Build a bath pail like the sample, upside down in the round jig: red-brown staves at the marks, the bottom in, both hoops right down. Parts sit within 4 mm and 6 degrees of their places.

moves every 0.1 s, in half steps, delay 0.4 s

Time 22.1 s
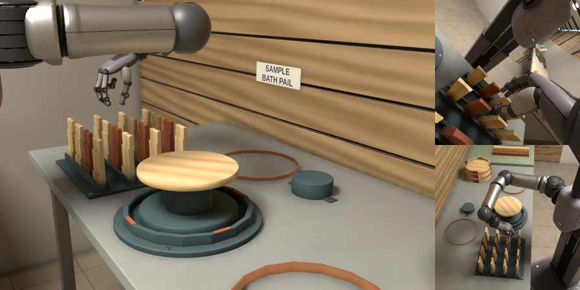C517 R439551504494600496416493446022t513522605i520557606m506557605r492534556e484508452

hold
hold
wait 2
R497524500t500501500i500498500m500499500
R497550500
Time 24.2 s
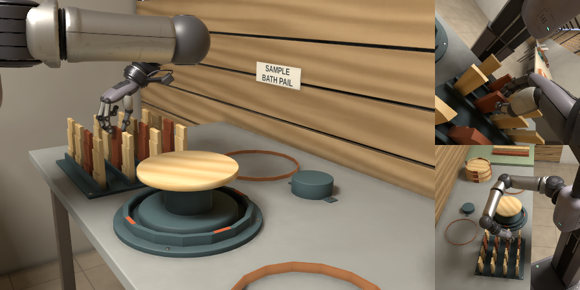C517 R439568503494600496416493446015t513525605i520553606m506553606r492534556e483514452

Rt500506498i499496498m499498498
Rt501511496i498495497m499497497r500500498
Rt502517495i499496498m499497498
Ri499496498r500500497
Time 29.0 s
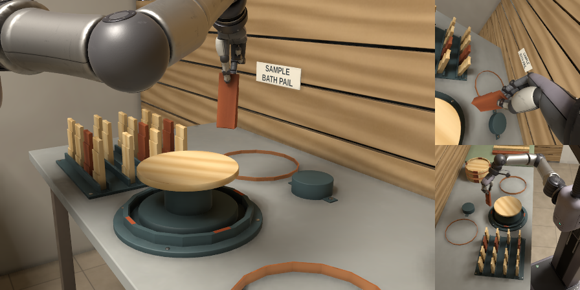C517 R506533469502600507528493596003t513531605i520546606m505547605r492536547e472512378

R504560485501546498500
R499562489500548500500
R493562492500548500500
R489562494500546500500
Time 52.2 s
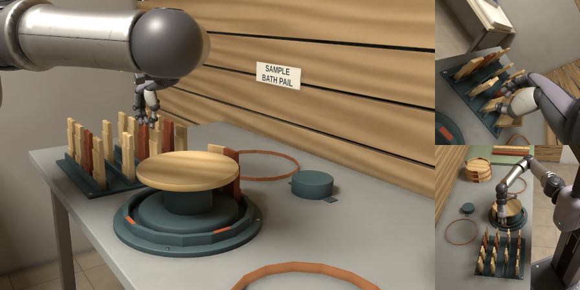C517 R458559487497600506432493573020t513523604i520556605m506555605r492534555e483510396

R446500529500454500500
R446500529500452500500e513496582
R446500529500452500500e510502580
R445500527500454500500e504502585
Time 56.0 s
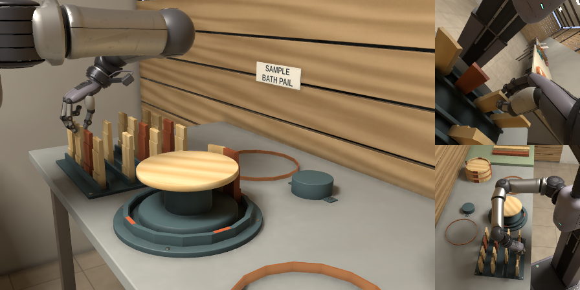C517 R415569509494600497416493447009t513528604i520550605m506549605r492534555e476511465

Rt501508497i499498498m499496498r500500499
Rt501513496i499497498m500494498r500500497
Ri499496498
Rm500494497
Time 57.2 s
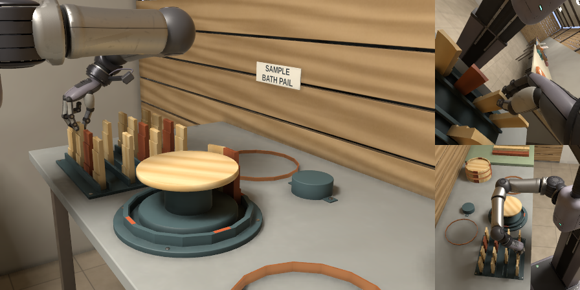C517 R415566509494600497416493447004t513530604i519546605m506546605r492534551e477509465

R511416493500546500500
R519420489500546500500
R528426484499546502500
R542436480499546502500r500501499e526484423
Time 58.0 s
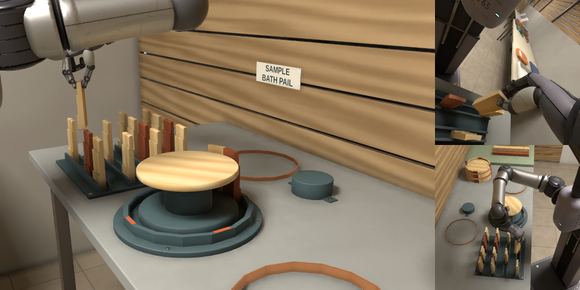C517 R420539506493600500401493490004t513530604i519546605m506546605r492535547e484497447

R572490465498544499500
R572496465498544499500
R573498466498546499500
R573498466500546500500
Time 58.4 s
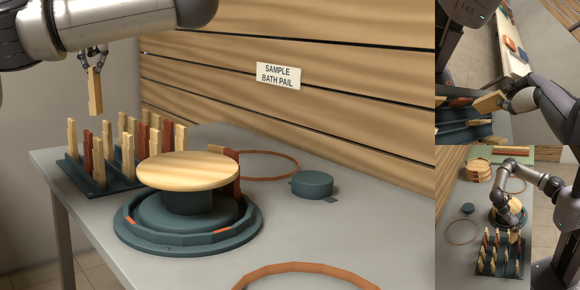C517 R431532501493600502402493518004t513530604i519546605m506546605r492536547e488497430

R574498465500546500500
R574498465500546500500
R574500465500546500500
R573500466500544500500
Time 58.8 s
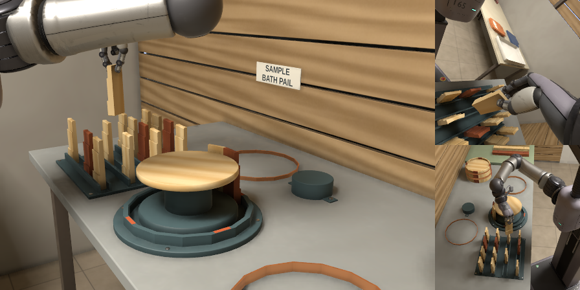C517 R445531495494600503411493545004t513530604i519546605m506546605r492536547e488501414

R573498466498544499500
R573498466498546499500
R573500466498546499500
R573504466500546500500
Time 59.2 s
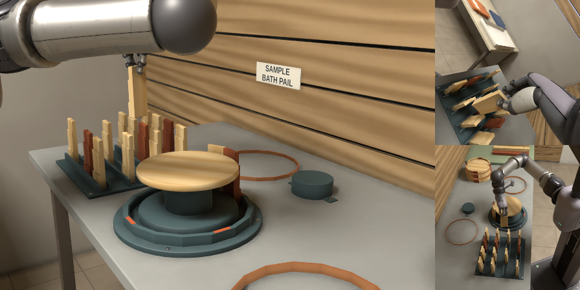C517 R458531489495600505427493568004t513530604i519546605m506546605r492536547e485506400

R573508466500546500500
R572518468500546500500
R567530471498546499500e473514458
R557546474498546499500
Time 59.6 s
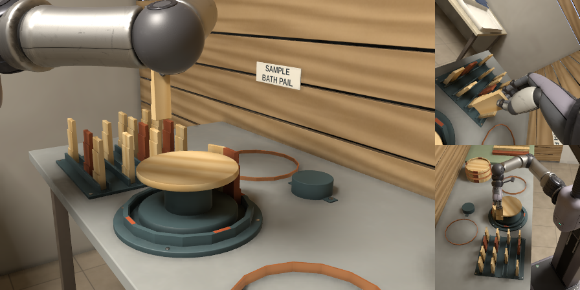C517 R471531483496600506448493585004t513530604i519546605m506546605r492536547e481511391

R547558479498546499500
R534568483500546500500
R524574489500546500500i500496498m499493496
R512580494500546500500
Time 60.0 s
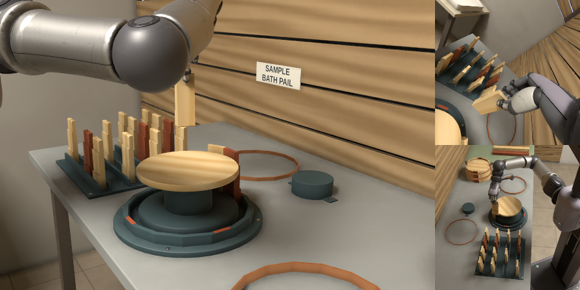C517 R484535478498600507474493596004t513530604i519546605m506546605r492536547e476514383

R504580498501544498500
R500572500501532498500
R497560500501520498500
R499540502
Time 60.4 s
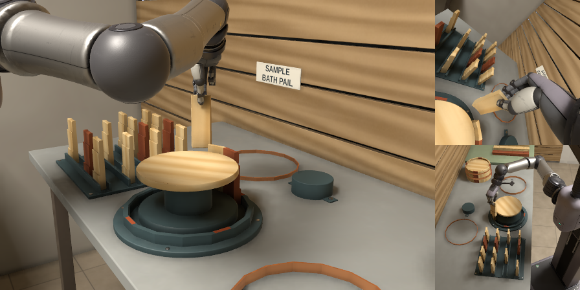C517 R491547475500600507502493600003t513530604i520546605m506545605r492536547e471515378

R499522502
hold
hold
hold
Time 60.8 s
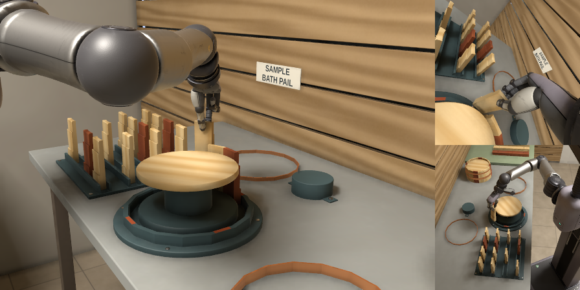C517 R491560474501600507520493598003t513530604i520546605m505545605r492536547e470515376

R490498502494494501500
R482498501489490501500
R482500493490490502500
R488502483
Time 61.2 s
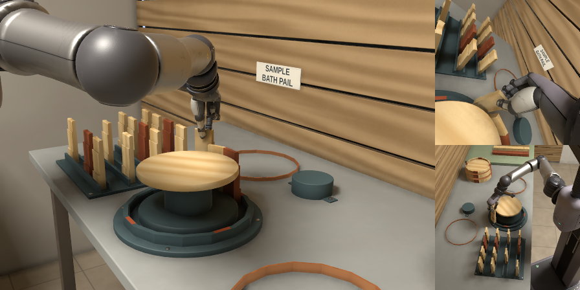C517 R491562474502600507521493598003t513530604i520546605m505545605r492536547e470515376

R493502479
R498502483500502500500
R499502492
R500502497
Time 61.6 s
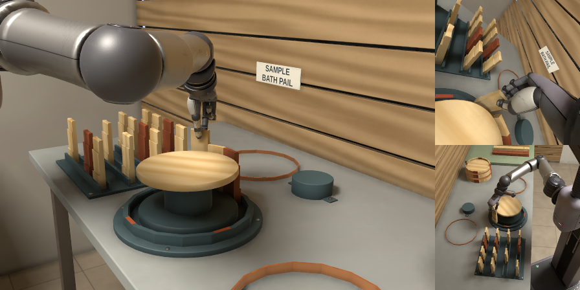C517 R489562473500600502516498599003t513530604i520546605m505545605r492536547e470515377

R500502500498502499500
R500500500
hold
hold
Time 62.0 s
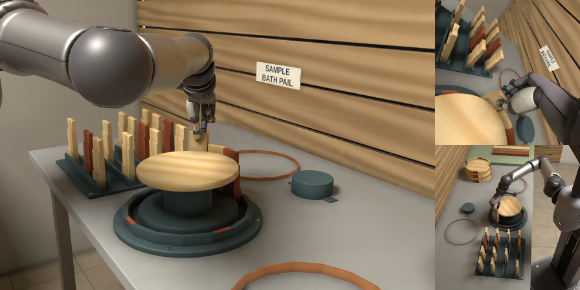C517 R489562471500600503517497599003t513530604i520546605m505545605r492536547e468516375

R499502502500494500500
R500506503499490502500
R500510503
R502514501
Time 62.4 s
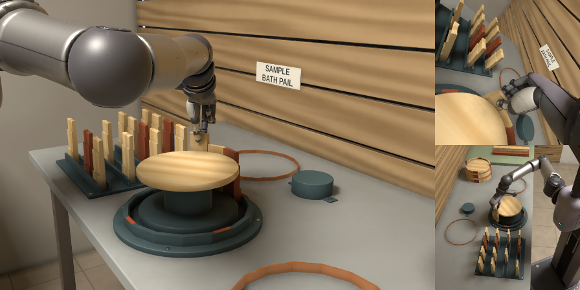C517 R489562470501600502518498598003t513530604i520546605m505545605r492536547e468516375

R501512498503502500500
R502508494507504498500
hold
hold
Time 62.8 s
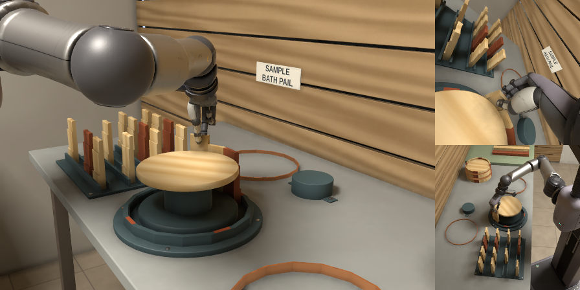C517 R489564471500600501513499599003t513530604i520546605m505545605r492536547e469515375

R500500500500502500500t499510496i499497499m499494497
hold
hold
hold
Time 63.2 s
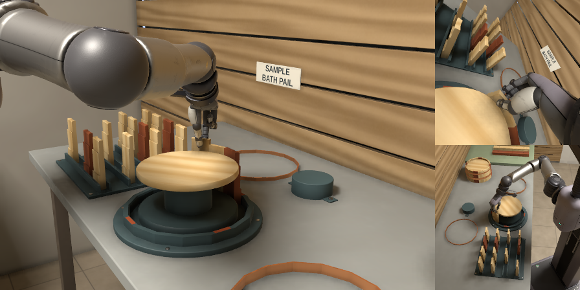C517 R490565470501600505515495599003t513530604i520546605m505545605r492536547e467516374

R496506502500500497500t500508498m500496498
R496512502t500503500i500499500m500498500
R496512502500500497500t500499500i500501500m500501500
Rt500498500i500502500m500502500
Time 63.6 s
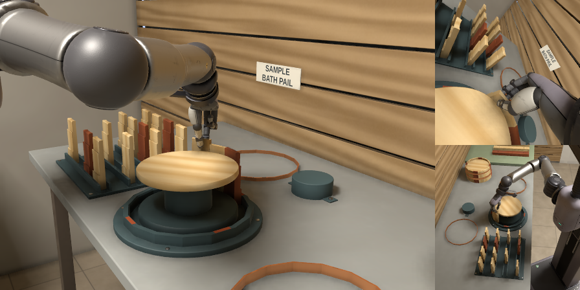C517 R490565470501600504516496599004t512530604i520547605m505545605r492536547e467516374

Rt500497500i500504500m500503500
R499498502t500496500i500505500m500504500
R499482502500494500500t500493500i500506500m500507500r500499504
R497466503500486500500t501493500i500505500
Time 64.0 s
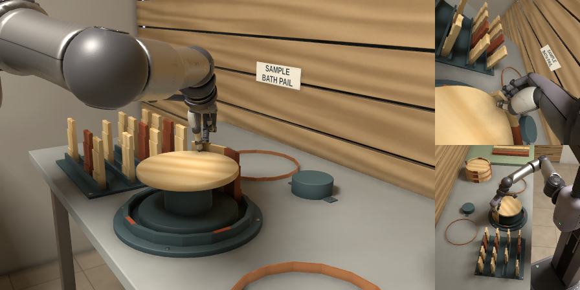C517 R489567470502600504516495599007t512528604i520548605m505547605r492536547e467516374

R492458504500474500500t501497500r500499504
R483462505500462500500t500501500m500502500r500499505
R472474506500456500500
R463484508500454500500r500499504
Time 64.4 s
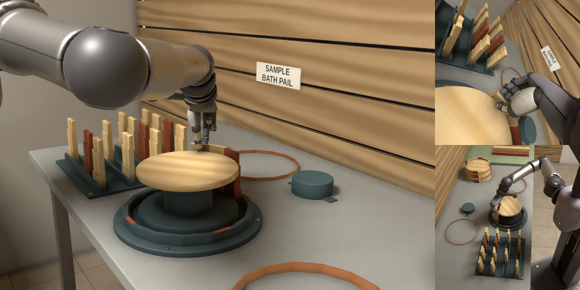C517 R489565470502600504512495599019t512522604i520554605m505553605r492535549e467516374

R457492509500454500500
R456496511502454501500
R457500509502454501500
R457500509500452500500
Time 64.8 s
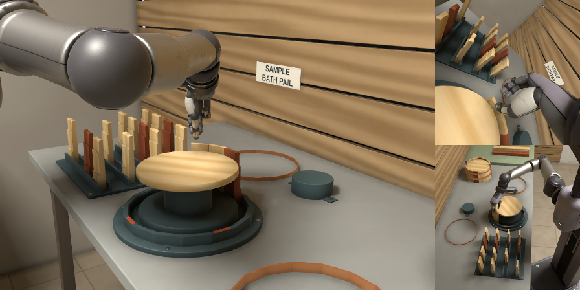C517 R485560470501600505488495599020t512523604i520555605m505555605r492534554e469516375

R455500508500452500500
R454498509500452500500
R456498511499454502500
R456498511499454502500
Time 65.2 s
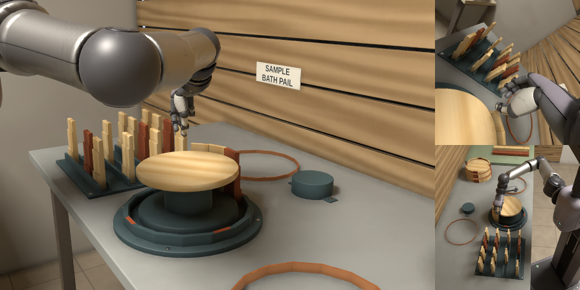C517 R478559472499600505461495592019t512523604i520555605m505555605r492533555e471516378

R456500511499454502500
R457500509502454501500
R457500509502454501500
R457500509500454500500
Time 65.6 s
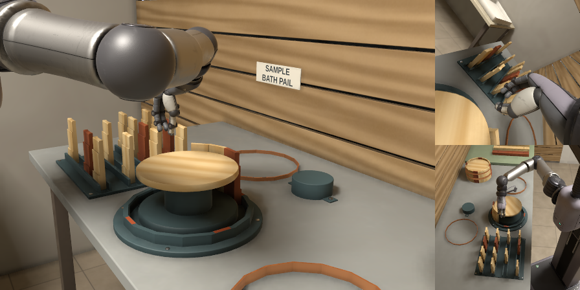C517 R470559473497600504436495577019t512523604i520555605m505555605r492533555e475515383

R454498509500454500500
R454498509499454502500
R454500509499454502500
R457500509499454502500
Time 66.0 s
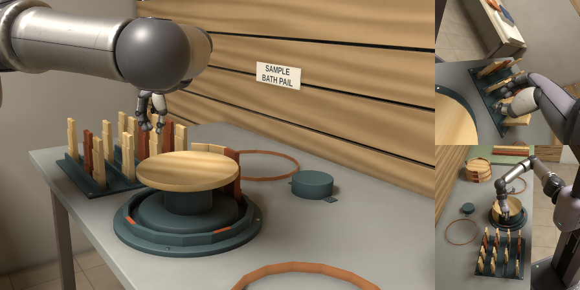C517 R463559475496600504417494556019t512523604i520555605m505555605r492533555e480513389

R457500509500454500500
R456498511500454500500
R454498509500452500500
R454500509499452502500
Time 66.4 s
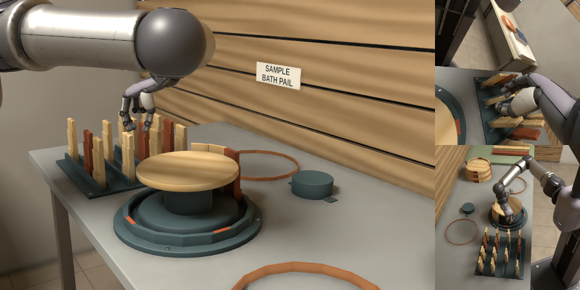C517 R455559476494600502405494531019t512523604i520555605m505555605r492533555e484510398

R455500508499454502500
R457500509499454502500
R455498508500454500500
R454500509500454500500
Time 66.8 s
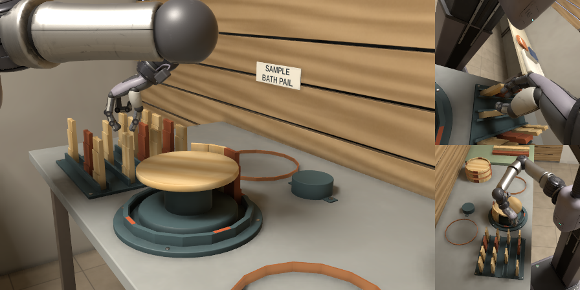C517 R447559478494600500400494502019t512523604i520555605m505555605r492533555e487507409

R454504509500454500500
R460510509500454500500
R469522506500458500500
R481532505499464502500e497512552
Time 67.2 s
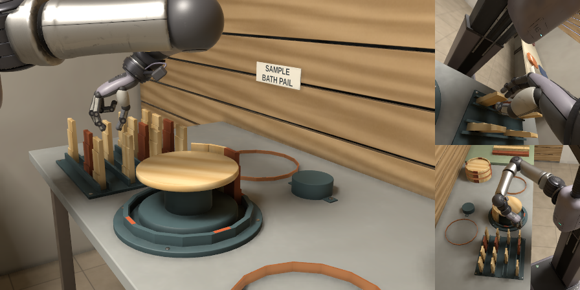C517 R440559479494600498404494474019t512523604i520555605m505555605r492533555e489504421

R489536501499478502500
R494532501
R498520499501496498500
hold
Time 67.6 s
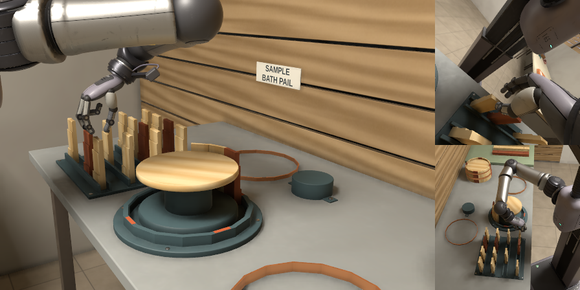C517 R434563480494600496414493450019t512523604i520555605m505555605r492533555e488503433

R497502500
hold
hold
R499504502t500504500i500496500m501496500
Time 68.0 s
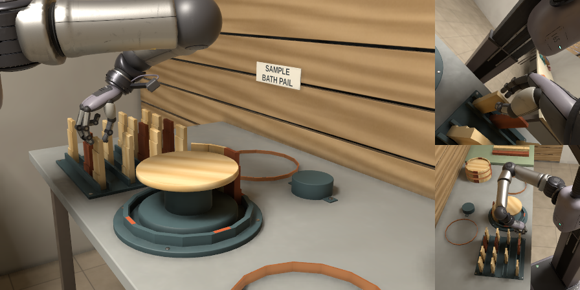C517 R434567480494600496416493446019t512523604i520555605m505555605r492533555e488505435

R499508502500502500500i500495500m501495500
R497508500t500504500m500495500
Rt500504500i500495500m500494500
Rt500504500i500495500m500494500
Rt500504500i500495500m500494500
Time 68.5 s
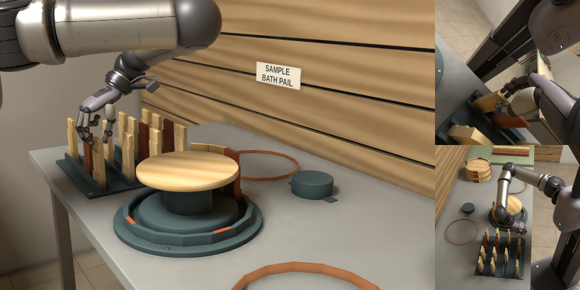C517 R434568480494600496416493446014t512526604i520553605m506552605r492533555e488505436

Rt500499500i500495500m500498500
Rt500502500i499499500m500498499
Rt501507498i499498499m500497498r500500499
Rt501513496i499497498m499495497r500500497
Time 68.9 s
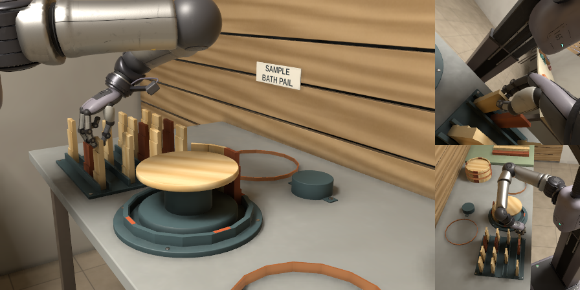C517 R434569480494600496416493446006t513529605i520547606m506547606r492533555e488505436

Rt501513496i499495498
Ri499494498m499494497
Rr500500498
R499496502r500500498
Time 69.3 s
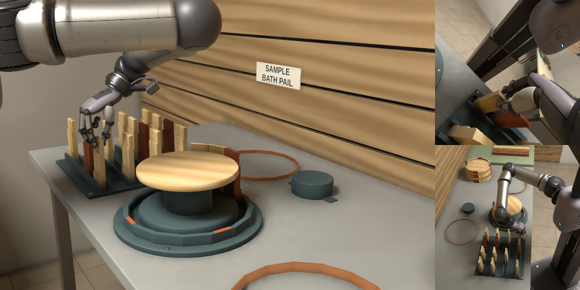C517 R434569480494600496416493446004t513529605i520546605m506546606r492534554e488505436

R499486502r500500498
R499474502
R498456499500508500500r500500498
R498440499502516501500
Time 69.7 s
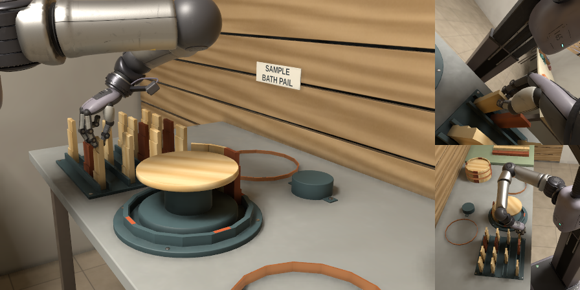C517 R434568480494600496416493446004t512530604i520546605m505546605r492534551e488505436

R498432499500530500500
R497432500500538500500r500501498
R497434500500544500500
R500434500500546500500
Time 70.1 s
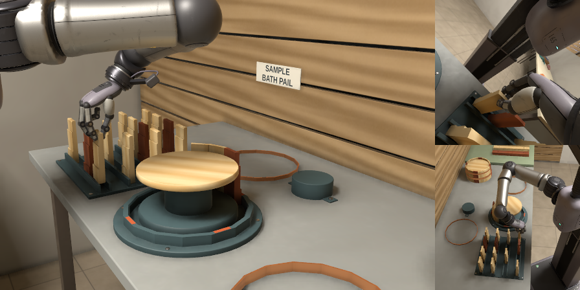C517 R434562480494600497414493450004t512530604i520546605m505546605r492534549e488503433

R507436498499546502500
R515438497499546502500r500501499
R525444497500548500500
R537450496500548500500
